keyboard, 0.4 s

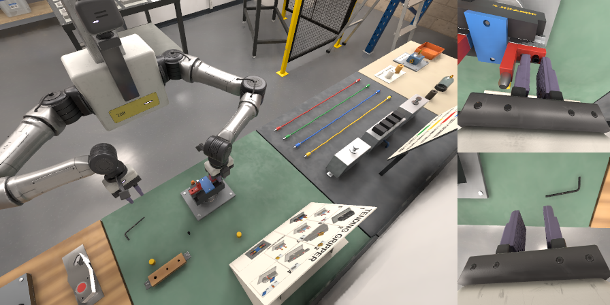R -331 688 318, 23 94 -23, -70 0 -71, 28. L -38 737 423, 0 100 0, 81 0 59, 13. Base. Camera 868, 0 81 59, 100 0 0

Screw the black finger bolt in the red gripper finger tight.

L> d2 w2 q12 z10
